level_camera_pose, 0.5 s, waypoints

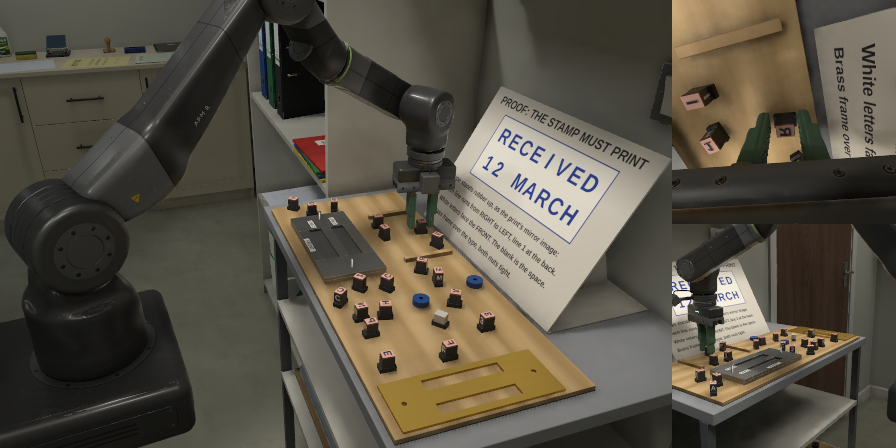R 165 521 1016, 0 100 0, 99 0 17, 27. Base. Camera 554, 0 46 89, 100 0 0
R541630504500600500599500517027 B500500500

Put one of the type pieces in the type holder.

R541627504500600500599500516013
